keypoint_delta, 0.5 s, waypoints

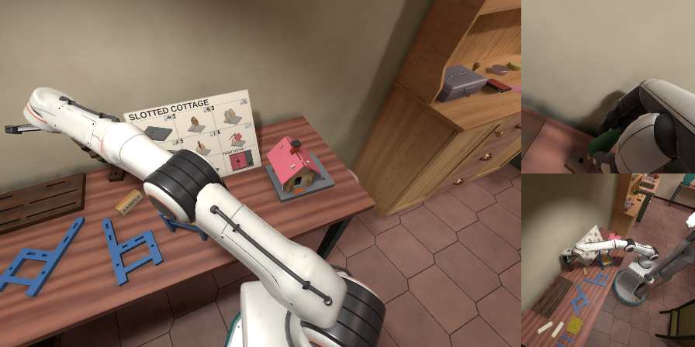R -557 579 567, -10 100 -2, -27 -1 96, 22, tips 21 44 177, 34 88 178, 9 87 178, -14 61 79, -31 59 72. Base. Camera 726, 0 78 63, 100 0 0

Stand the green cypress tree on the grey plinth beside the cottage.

R587409454485499523491497494t501511497i499494498m500496498r500500500l501500501 B500500500
